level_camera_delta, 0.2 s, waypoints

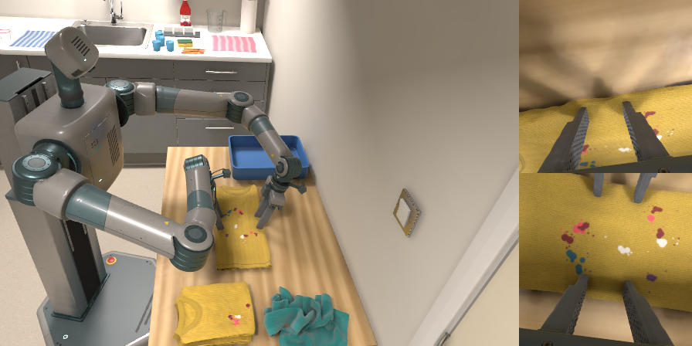R -62 998 1005, 31 95 3, 11 0 -99, 50. L 83 999 1022, -31 95 -3, 11 0 -99, 49. Base. Camera 1798, 5 61 79, 100 -8 0

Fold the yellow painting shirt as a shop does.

R500503500500500500500 L500502500500500500501
